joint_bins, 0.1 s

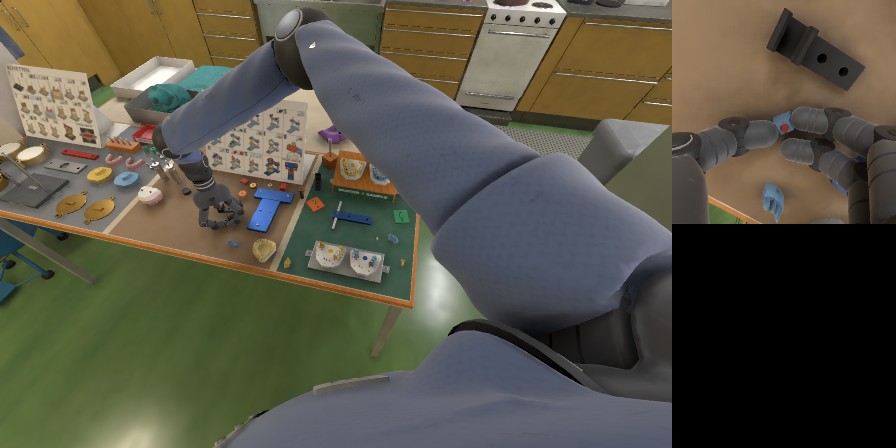R joints 94 -4 -127 69 -60 21 -113, 812 132 4, -9 -5 -99, 16 -99 3, 6, tips 0 -17 159, 15 15 160, -15 8 159. Torso joints 776. Base. Head -20 52. Camera 129 -27 764, 57 -21 -79, -34 -94 0

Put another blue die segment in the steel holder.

130 131 132 133 126 127 137 0 128 128 128 128 128 128 128 128 128 128 128 128 128 128 128
